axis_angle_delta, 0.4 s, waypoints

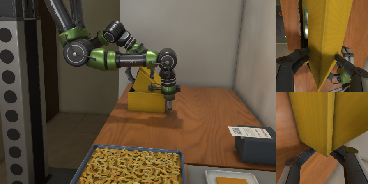R 607 -107 47, 9 73 -68, -5 68 73, 22, tips 0 -20 146, 12 18 146, -12 19 146. L 479 -81 141, 28 -1 -96, 96 -2 28, 66, tips 0 42 145, 12 -41 147, -12 -41 147. Base. Camera 581 -1332 419, -9 96 -26, 99 10 3

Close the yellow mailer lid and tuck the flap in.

right position: 0.0 0.0 0.0; gripper: 2.2; thumb: 0.0 0.0 0.0; index: 0.0 0.0 0.0; middle: 0.0 0.0 0.0
left position: -0.7 0.1 -1.4; rotation: 0.05 -1.00 0.00 4.4; gripper: 5.2; thumb: 0.0 -0.1 0.1; index: 0.0 0.2 0.0; middle: 0.0 0.1 0.0
base: 0.0 0.0 0.0
